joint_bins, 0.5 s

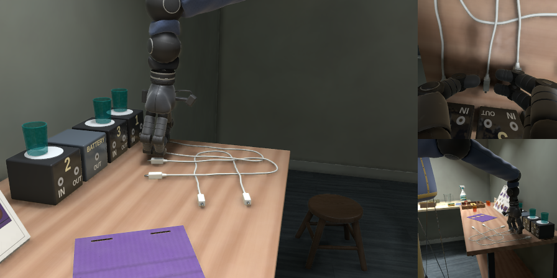R joints 85 8 -106 81 -70 -6 36, 792 118 14, 6 3 -100, -61 79 -2, 26, tips 0 -25 159, 15 24 160, -15 24 160. Torso joints 756. Camera 11 694 365, 68 -66 -31, -69 -72 2

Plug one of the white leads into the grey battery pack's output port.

127 128 128 127 129 127 127 44 128 128 128 128 128 128 128 128 128 128
